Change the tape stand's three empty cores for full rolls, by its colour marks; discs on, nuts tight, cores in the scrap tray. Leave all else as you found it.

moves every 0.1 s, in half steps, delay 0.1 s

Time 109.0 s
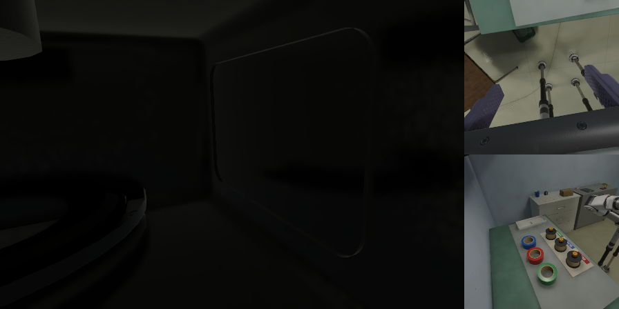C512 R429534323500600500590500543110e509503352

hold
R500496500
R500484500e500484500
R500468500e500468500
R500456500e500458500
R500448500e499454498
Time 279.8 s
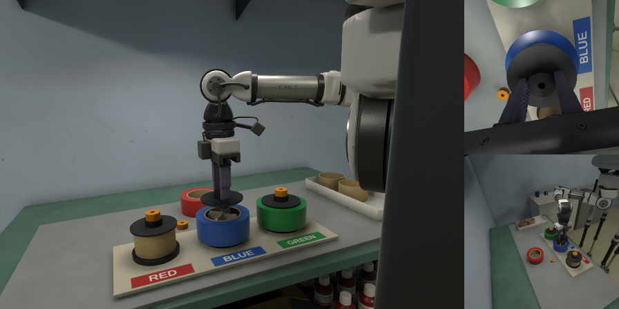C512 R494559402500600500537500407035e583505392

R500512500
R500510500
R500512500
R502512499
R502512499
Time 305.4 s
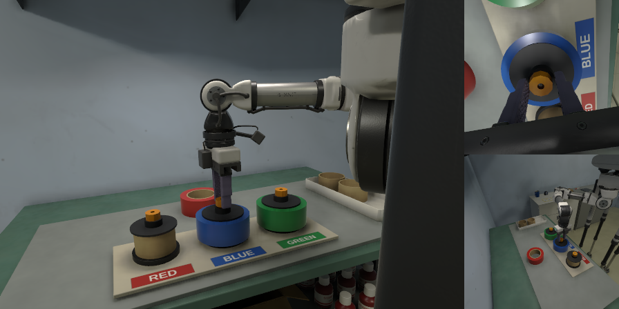C512 R494563402500600500556500417036e583507392

R500500500500388500500
R500500500500388500500
R500500500499388498500
R500500500501388497500
R498500501502388499500e496512502
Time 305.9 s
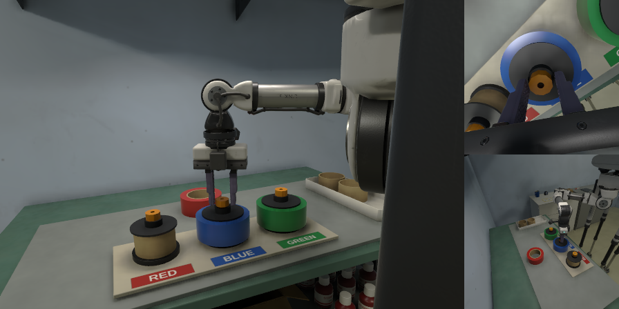C512 R494563402500600500600500509036e583509392

R500500500500388500500
R500500500499388498500
R500500500499396498464
R500500500500434500500
hold
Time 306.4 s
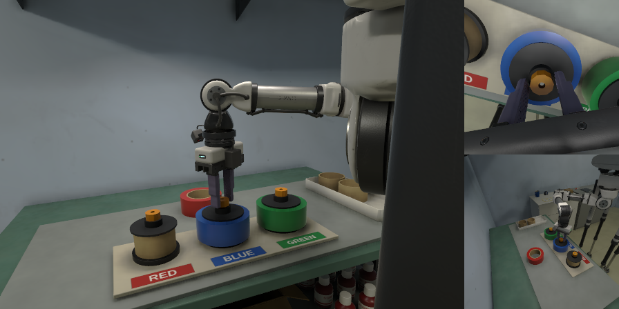C512 R494563402500600500548500588036e583511392

R500500500
R499500498500500500500
hold
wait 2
R500500500500546500500
R500500500500594500500
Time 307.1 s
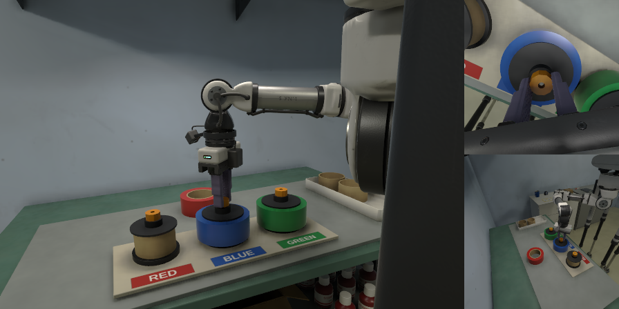C512 R494563402500600500547500588027e583511392

R500500500500612500500e498500501
R500500500500612500500
R500500500501612502500
R500500500501612502500
R500500500499612503500
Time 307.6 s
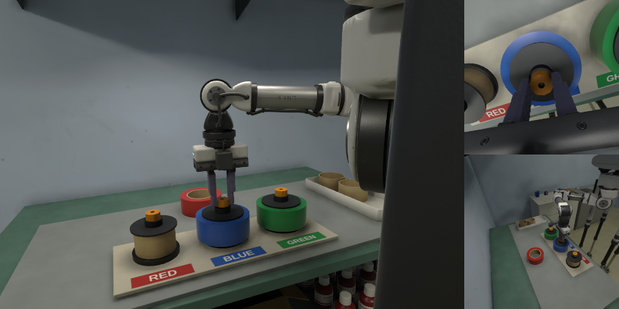C512 R494563402500600501600500504027e583509392

R500500500499614503500
R500500500501614502500
R502500499501612502500
R502500499501612502500
R502500499501612502500e504498498
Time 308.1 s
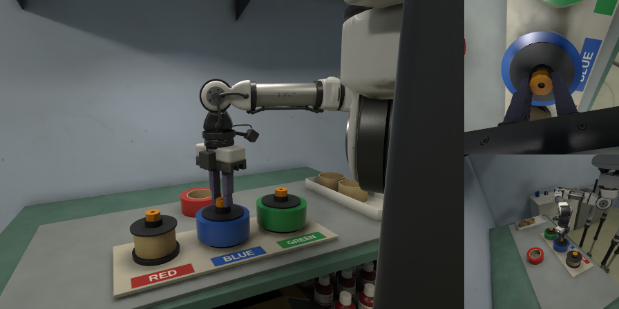C512 R494563402500600500552500415027e583506392

R502500499500612500500
R502500499500612500500
R502500499500612500500
R502502499500612500500
R502502499501614502500
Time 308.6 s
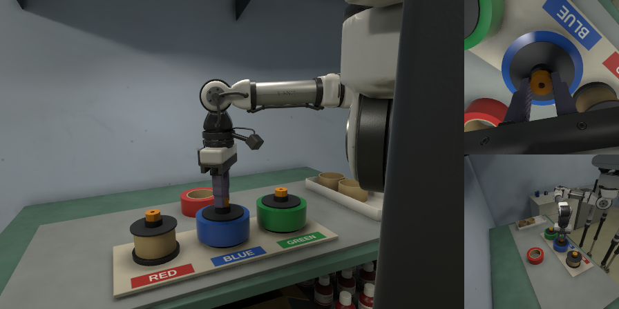C512 R494563403500600500452500412027e582503392

R501502497501614502500
R501502497498612501500
R501502497498612501500e499490498
R501502497499612503500
R501502497499612503500
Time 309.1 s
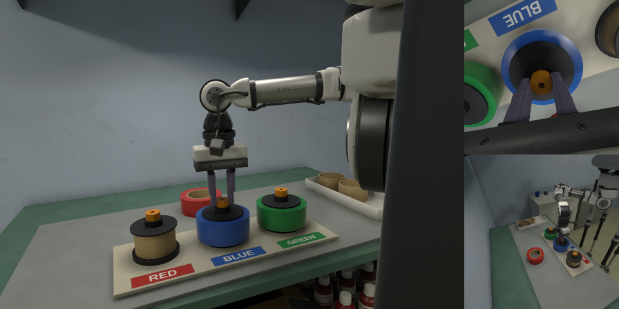C512 R494563403501600500400501499027e582499391

R501502497499612503500
R501502497501612502500e503488496
R501502497501612502500
R499502498501604502510
R499502498501566502509
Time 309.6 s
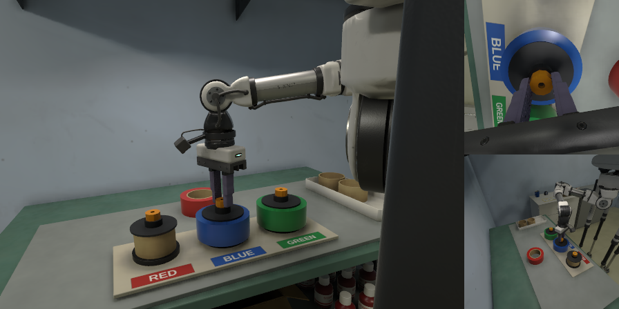C512 R494563403500600500449501586027e582494390

R499500498501524502500
hold
R500500500501492502500
R500500500500450500500
R500500500500408500500
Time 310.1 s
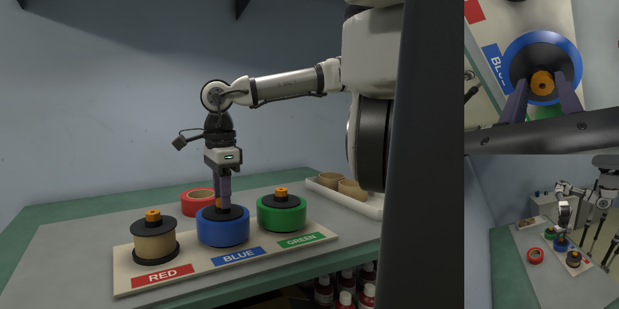C512 R494563402500600500461500592036e582494390

R500500500502388499500
R500500500502384499500e500524504
R500500500500384500500
R500502500500384500500
R500500500502384499500
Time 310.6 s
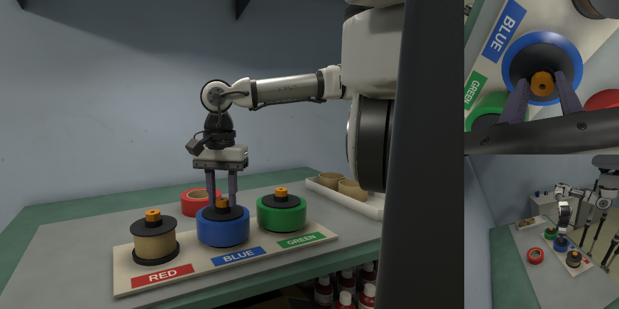C512 R494563402500600500401500512036e583500391

R500500500501384497500
R500500500499384498500
R500500500500384500500
R500500500500384500500e501518502
R500500500500384500500
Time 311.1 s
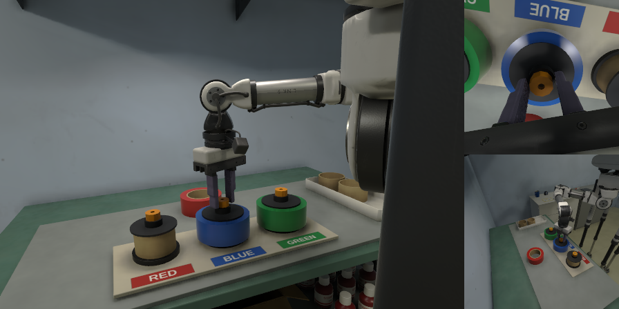C512 R494563402500600500444500417036e583503392

R500500500500384500500
R500500500502384499500
R500500500502384499500
R500500500499384498500e501514502
R500500500499386498500
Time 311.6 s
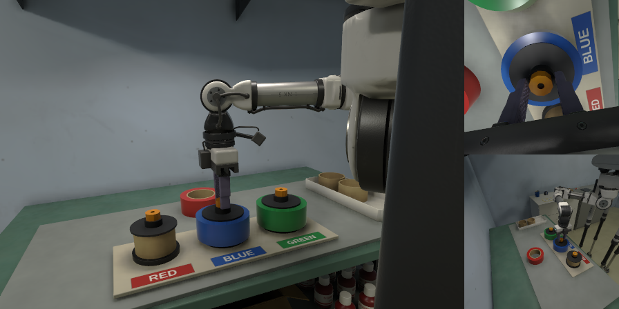C512 R494563402500600500547500412036e583507392

R500500500500392500464
R500500500500432500500
R500500500500476500500
hold
hold
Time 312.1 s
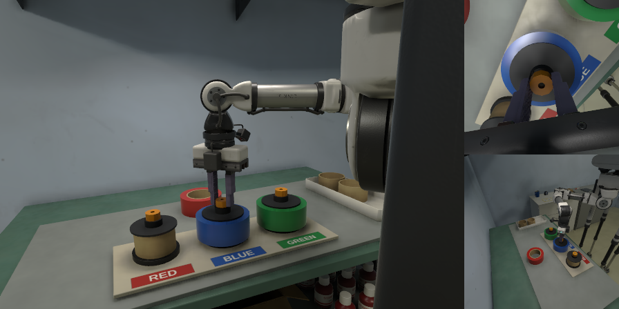C512 R494563402500600500590500457027e583508392

hold
R502500499500544500500
R502500499500588500500
R502500499500606500500e500496500
R502500499500606500500
R502500499500606500500
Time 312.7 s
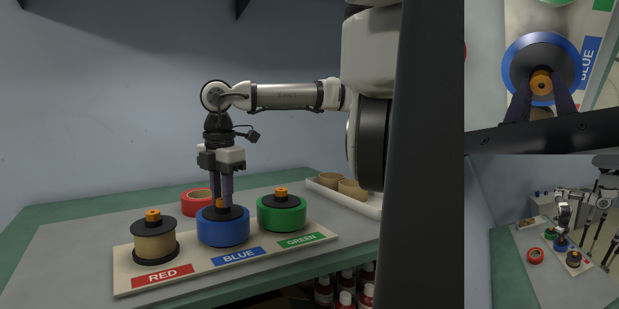C512 R494563402500600500549500413027e583506392

R502500499500608500500
R502500499501608502500
R502500499501606502500
R502500499498606501500
R502500499498608501500e504496498
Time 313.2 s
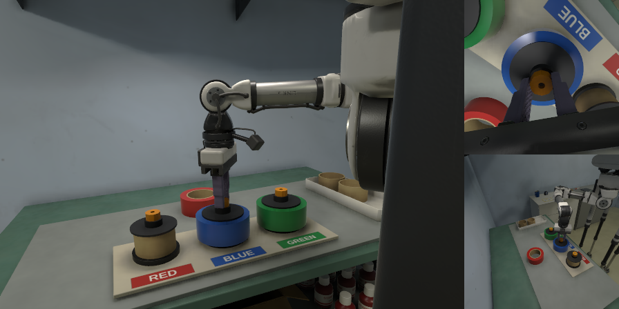C512 R494563403500600500455500411027e582503392

R501502497498608501500
R501502497499606503500
R501502497499606503500
R501502497499602503500
R501502497499580503500
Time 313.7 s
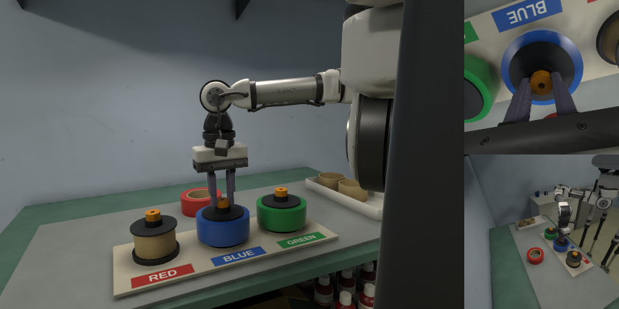C512 R494563403501600500401501488027e582500391

R501500497499554503500
R501500497499542503500
R501500497501538502500
R501500497501538502500
R501500497501538502500
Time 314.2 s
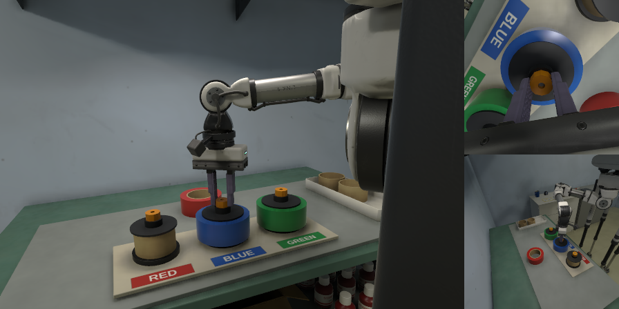C512 R494563403501600500406501534027e582497391

R501500497501540502500
R501500497501540502500e504502498
R501500497501540502500
R500500500500500500500
hold
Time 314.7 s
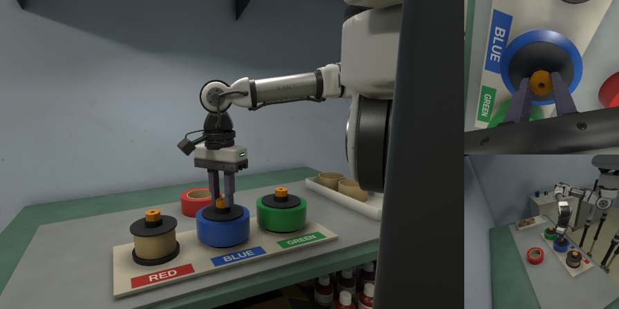C512 R494563403501600500420501561027e582497391

hold
hold
hold
R500500500500500500500
R500500500500512500500
R500500500500524500500
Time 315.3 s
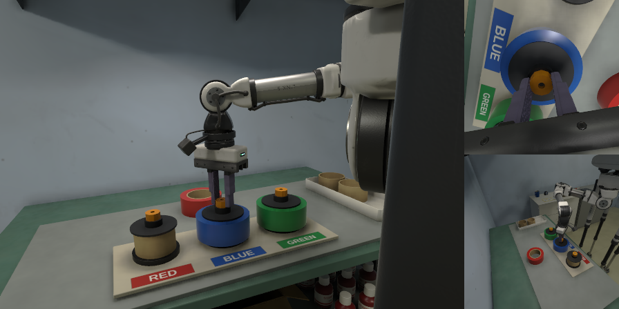C512 R494563403501600500418501558027e582497391

R500500500500520500500
hold
R500500500500506500500
hold
R500500500500504500517
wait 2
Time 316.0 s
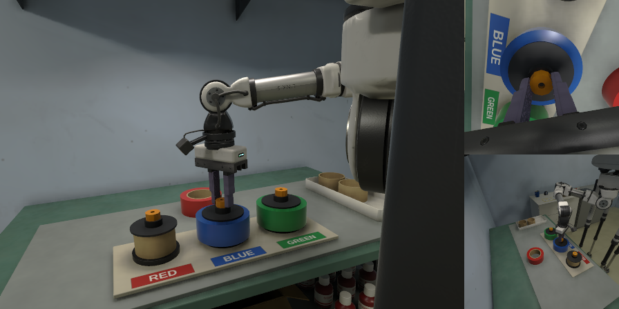C512 R494563403501600500423501563027e582497391

hold
R500500500500504500500
hold
R500496500
R499472498
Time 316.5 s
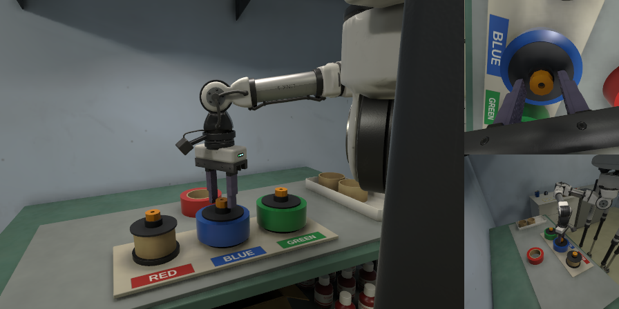C512 R494563403501600500424501565044e582496391

R494450497
R467442488500504500500
R438450476500508500500
R417478466500508500500
R408504462500508500500
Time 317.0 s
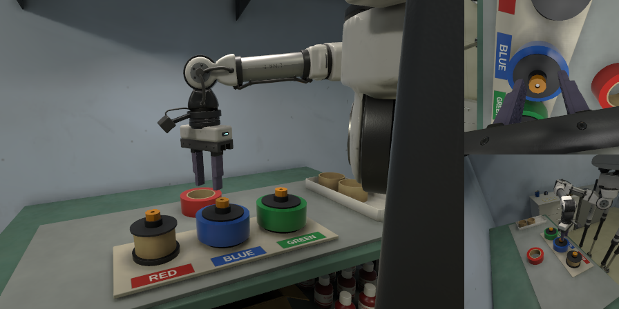C512 R482551398501600500427501568044e571489394

R406514461501508502500
R406516461501508502500e406506524
R420514467499508503500
R442510476498506501500
R471504488
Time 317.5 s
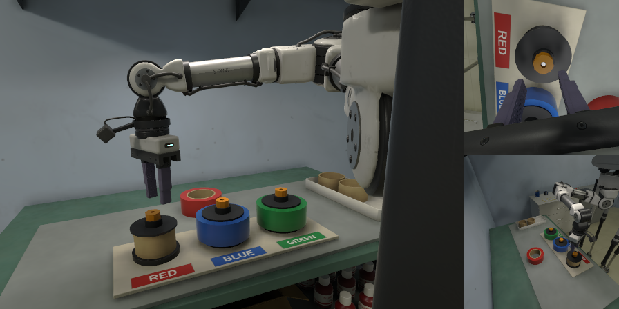C512 R460555389501600500432501573044e548490399

hold
R500500500
R500500500
R500504500
R500524500500498500500
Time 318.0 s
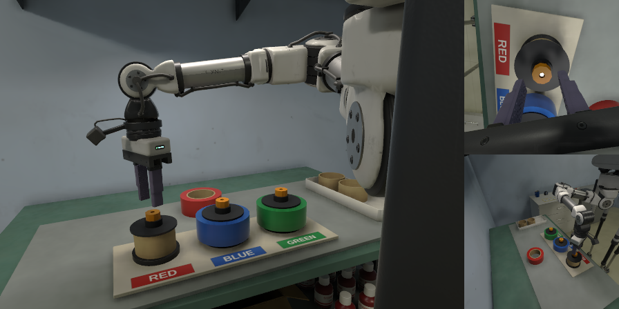C512 R459555388500600499432501573044e547490399

R503542501500496500500
R503540501500496500500
R501526502
hold
R500502500
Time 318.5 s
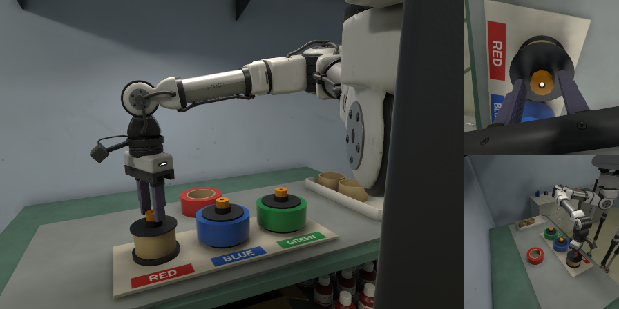C512 R459563389500600500430501572044e547493400

R500500500501500502460
R500500500500500500460
R500500500500500500460
R500500500500500500463
hold
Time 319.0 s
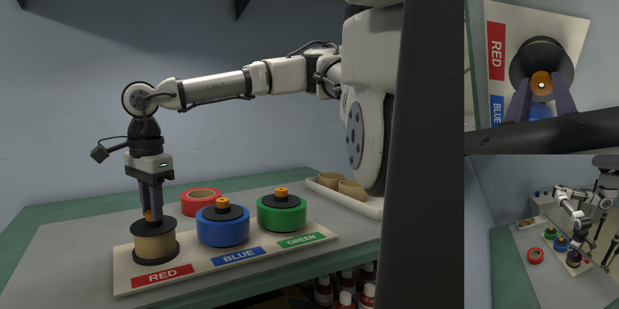C512 R459563389500600500430500572027e547493400

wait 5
R500500500500454500500
R500500500500408500500
R500500500502390499500
R500500500502390499500e500522504
R500500500502390499500
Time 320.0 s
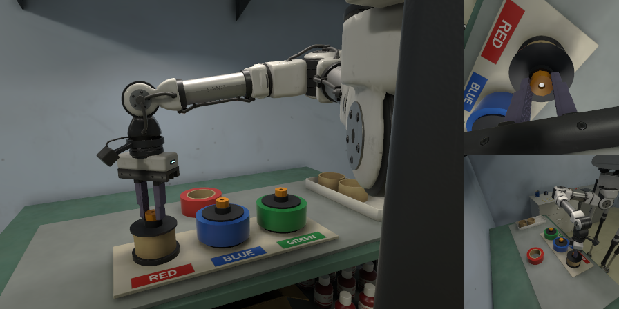C512 R459563389500600500401500515027e547497401

R500500500502388499500
R500500500502388499500
R500500500502390499500
R500500500502390499500
R500500500502390499500
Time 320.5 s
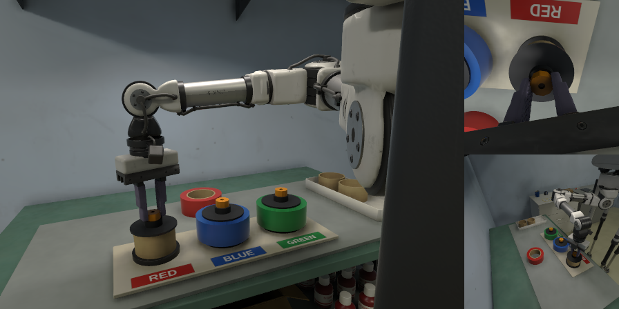C512 R459563389500600499437499423027e548501402

R500500500503390501500
R500500500503388501500e501518502
R500500500503388501500
R499500498503390501500
R499500498503390501500
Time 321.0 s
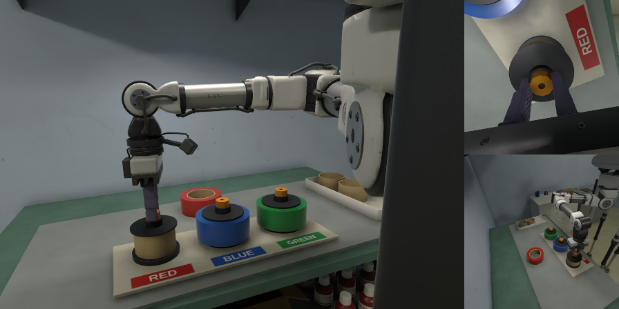C512 R459563389500600499535499406027e547505402

R499500498503390501500
R499500498503390501500
R499500498503388501500
R499500498503388501500
R499500498501390502500e503514501
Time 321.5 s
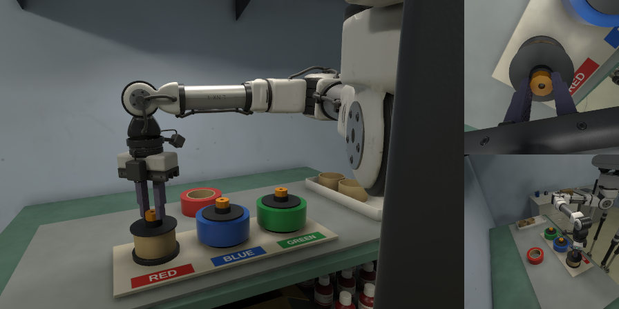C512 R459563389501600500598499483027e547506402

R499500498501390502500
R499500498501388502500
R499500498501388502500
R499500498501390502500
R499500498500390500500
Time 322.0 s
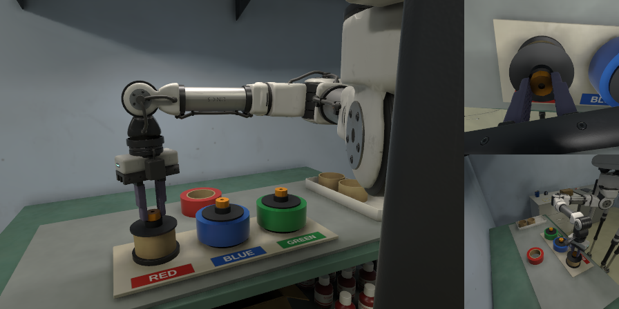C512 R459563389500600500565500576027e547509402

R499500498500396500510e498514501
R501500497501436502509
R502500499501478502500
R502500499500496500500
hold
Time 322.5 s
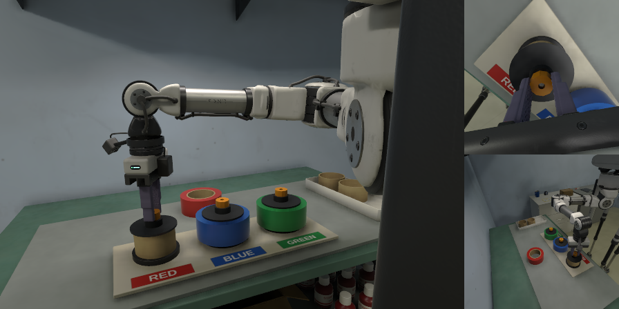C512 R459563389500600500510500599032e547510402

hold
R498500501500508500500
R498500501500548500500
R500500500500590500500
R500500500500608500500
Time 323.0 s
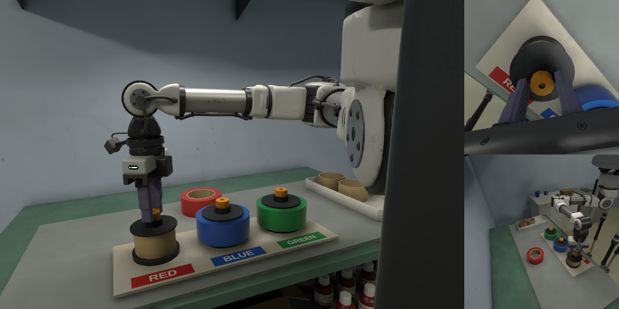C512 R459563389500600500534500594036e547509402

R500500500501612502500
R500500500499612503500
R500498500498612501500
R500500500500612500500
R500500500500612500500
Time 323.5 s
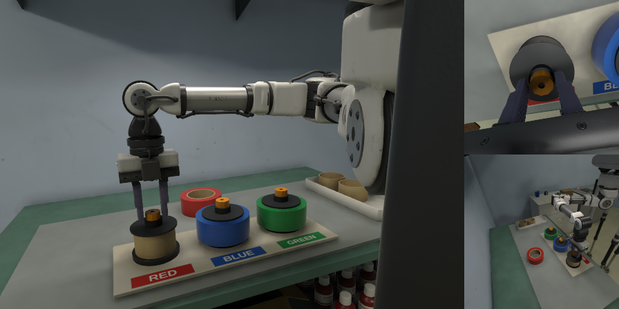C512 R459563389500600500599500517036e547507402

R500500500498612501500e504498500
R500500500498614501500
R500500500500614500500
R500500500500612500500
R500500500501612502500
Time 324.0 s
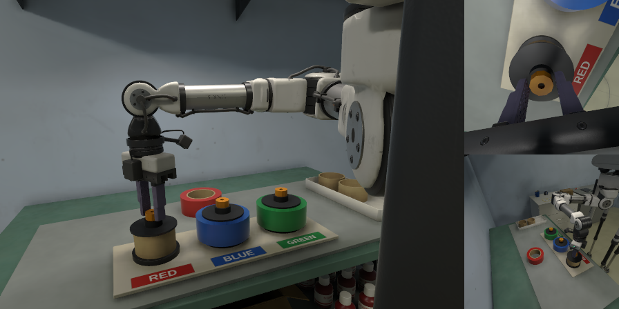C512 R459563389500600500563500422036e547504402

R500500500501612502500
R500500500498612501500e502494499
R500500500498612501500
R500500500500612500500
R500500500500612500500
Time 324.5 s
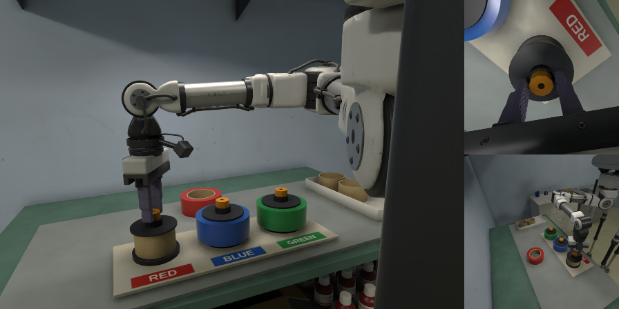C512 R459563389500600500463500407036e547501402

R500500500500612500500
R500500500500612500500e502490499
R500500500500612500500
R500500500500612500500
R500500500501612502500
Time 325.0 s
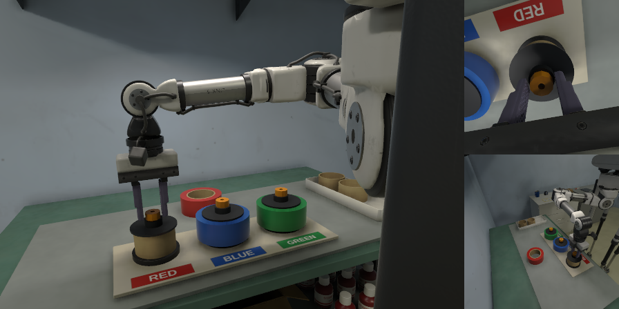C512 R459563389501600500401501486036e547497401

R500500500499612503500
R500500500498612501500
R500500500500606500464e499490498
R500500500500566500500
hold
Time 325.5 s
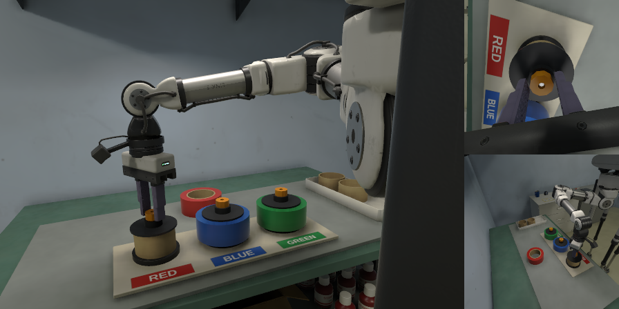C512 R459563389500600500434500575036e547494400

R500500500500504500500
hold
hold
hold
hold
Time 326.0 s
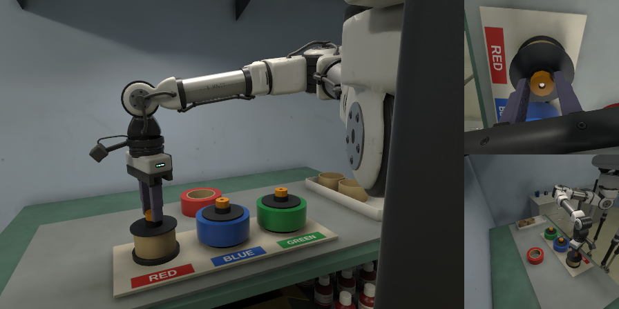C512 R459563389500600500438500578027e547494400

hold
hold
R502498499500452500500
R502498499500406500500
R500498500499388498500
R500498500501386497500
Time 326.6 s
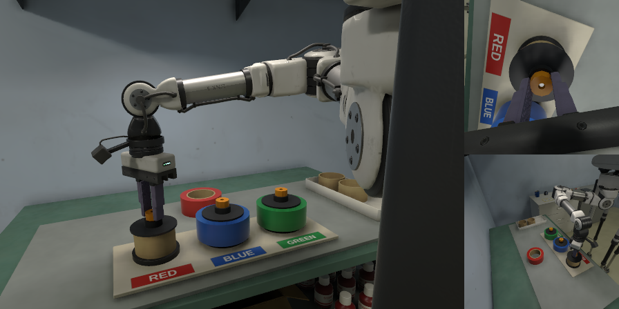C512 R459563389500600500410500543027e547496401

R500498500502388499500
R500498500502388499500
R500498500502388499500
R500498500502388499500
R500498500502388499500e499518503
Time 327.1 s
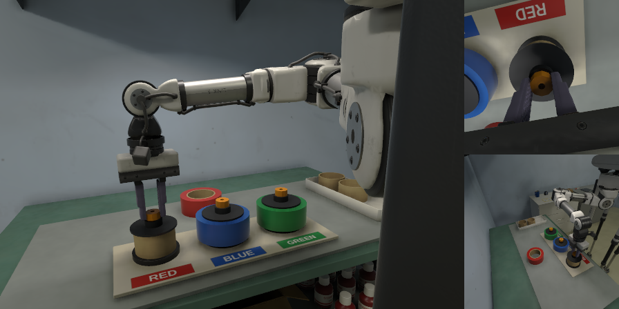C512 R459563389500600499418499443027e548500401

R500498500502388499500
R500498500502386499500
R500498500504386500500
R500498500504388500500
R499498498503388501500
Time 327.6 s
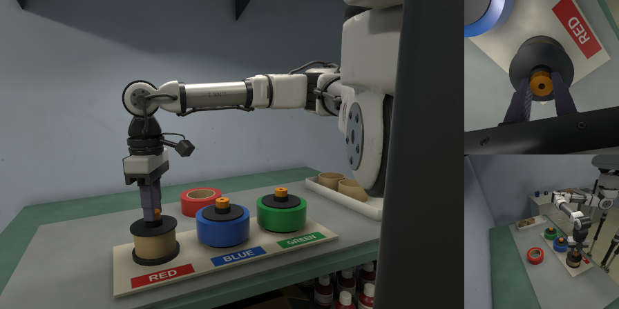C512 R459563389500600499510499400027e548504402

R499498498503388501500
R499498498503388501500
R499498498503386501500
R499498498503386501500e498514501
R499498498503388501500
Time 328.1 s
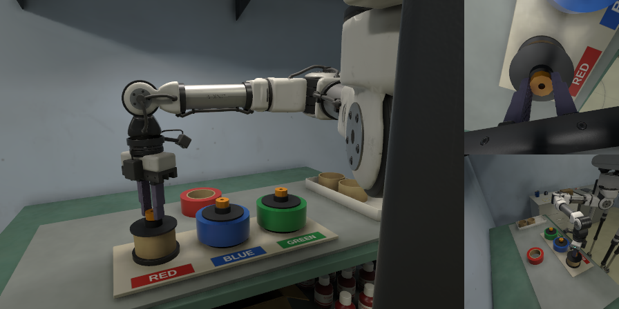C512 R459563389500600499592499460027e547507402

R499498498503388501500
R499498498503388501500
R499498498501386502500
R501498497501386502500
R501498497501388502500
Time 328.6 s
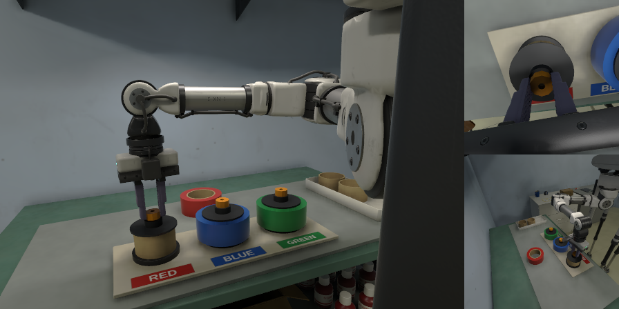C512 R459563389500600500580500560027e547508402

R501498497501388502500
R501498497501394502510
R501498497500434500509
hold
R500498500501496502500
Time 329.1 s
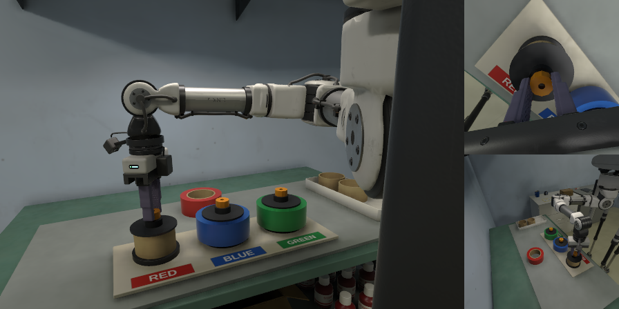C512 R459563388500600499511501599035e547509402

R501500502501508502500
R500502500500548500500e503504501
R500502500500590500500
R500500500500608500500
R500500500498612501500
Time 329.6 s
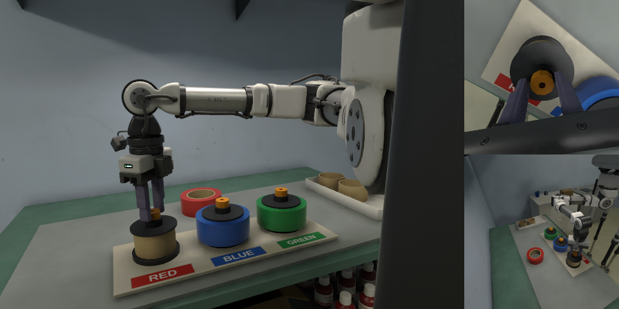C512 R459563389500600500553500585036e547509402

R500500500498612501500
R500500500500612500500
R500500500500612500500
R500500500501612502500e502496499
R500500500501612502500
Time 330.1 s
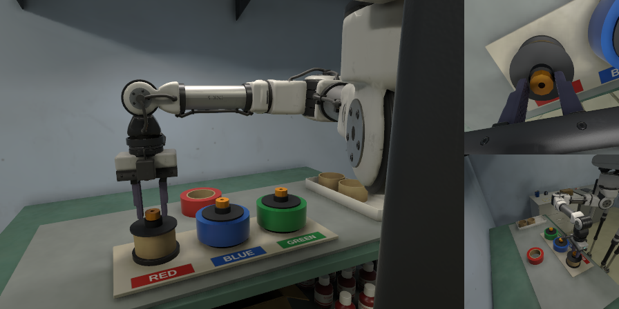C512 R459563389500600500600500496036e548506402

R500500500498612501500
R500498500498612501500
R500500500500614500500
R500500500500612500500e500494500
R500500500501612502500
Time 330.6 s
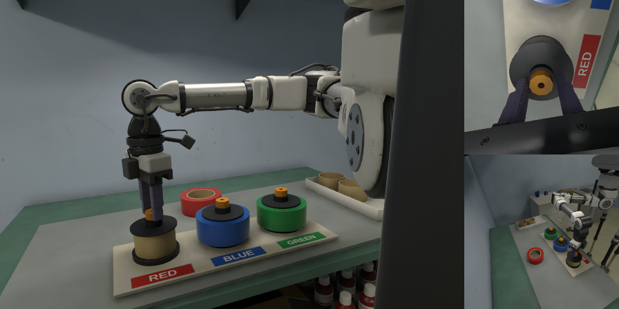C512 R459563389500600500545500411036e547504402

R500500500501612502500
R500500500498612501500
R500500500498612501500
R500500500500612500500
R500500500500612500500
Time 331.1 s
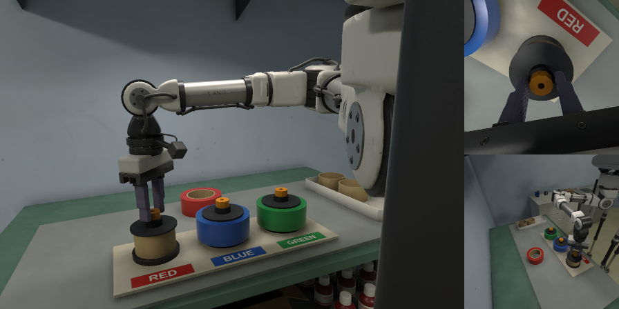C512 R459563389500600500445500416036e547500402

R500500500500612500500e502490499
R500500500498614501500
R500500500501614502500
R500500500500612500500
R500500500498612501500
